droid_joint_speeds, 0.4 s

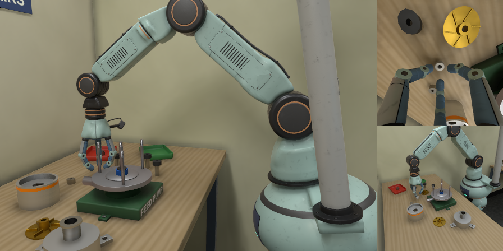R joints -2 30 88 -1 51 -117, 529 22 46, 0 0 -100, -50 87 0, 33, tips 0 -24 147, 21 12 147, -21 12 147. Torso joints 165. Base. Camera 26 799 356, 25 -95 -20, -97 -26 0

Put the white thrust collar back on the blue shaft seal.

[0.00, 0.11, 0.02, 0.00, -0.13, 0.00, 0.77, 0.000, 0.000, 0.000, 0.000, 0.000, 0.000, 0.000, 0.000, 0.000, 0.000, 0.000, 0.000, 0.000]
